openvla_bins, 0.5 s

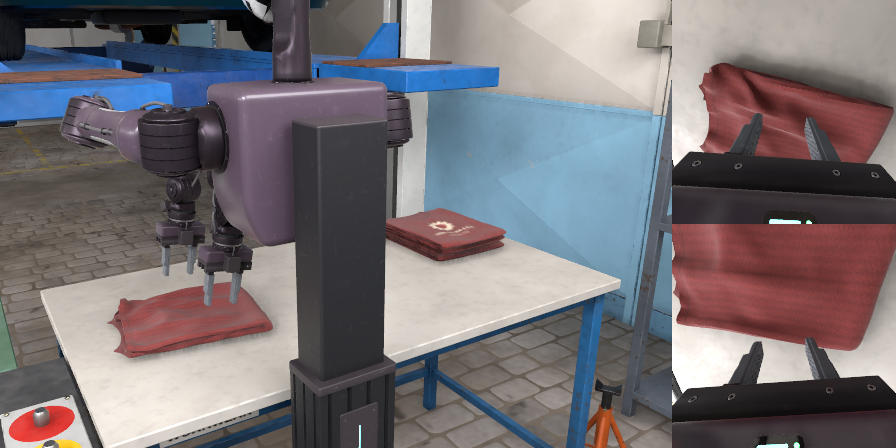R -259 168 1416, -15 96 22, 81 -1 58, 52. L -395 115 1574, -12 97 23, 82 -3 57, 52. Base. Camera 681, 0 -95 -30

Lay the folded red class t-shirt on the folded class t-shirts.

125 130 121 125 154 133 113 142 129 135 125 152 137 113 128 128 128
